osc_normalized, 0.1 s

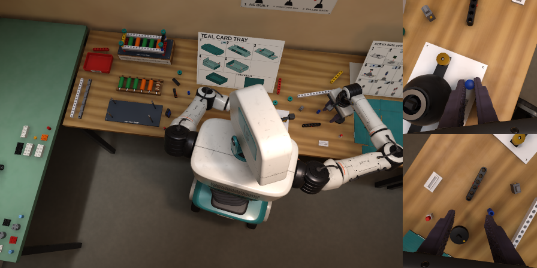R 469 -361 118, 0 0 -100, 78 62 0, 55. L 355 -152 42, 21 -28 -94, -79 -62 0, 16. Base. Camera -209 29 1524, 28 12 -95, 28 -96 -4

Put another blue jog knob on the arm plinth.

[0.000, 0.000, 0.000, 0.000, 0.000, 0.000, 0.13, 0.001, -0.001, -0.014, 0.000, 0.000, 0.000, 0.88, 0.000, 0.000, 0.000]
